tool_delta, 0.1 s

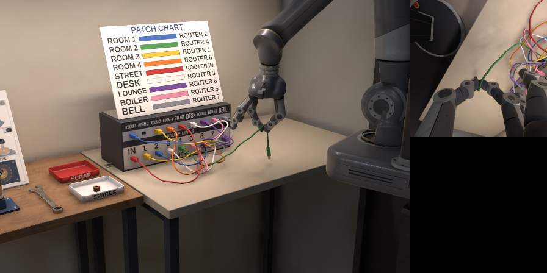R 188 452 1587, -2 99 15, -92 -7 37, 0, tips 0 -9 176, 30 94 176, 0 9 178, -30 95 176. Base. Camera 604, 0 29 96, 100 0 0

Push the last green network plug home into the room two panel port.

R502497516500500498500t500507497i500500500m500488495r500500500 B500500500
